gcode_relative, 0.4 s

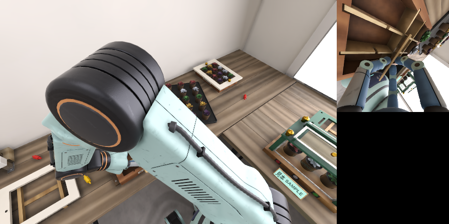R 312 137 54, -1 -69 -72, 1 -72 69, 12, tips 0 -14 147, 12 7 147, -12 7 147. Base. Camera 39 171 657, 53 -33 -78, -52 -85 0

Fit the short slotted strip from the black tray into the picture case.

G91 G1 X-0.2 Y-0.1 Z9.3 A0.0 B0.0 C0.0 S0.0
M100 (thumb) 0.0 1.0 -0.9
M100 (index) -0.8 -0.6 -0.9
M100 (middle) 5.3 -3.2 -0.9
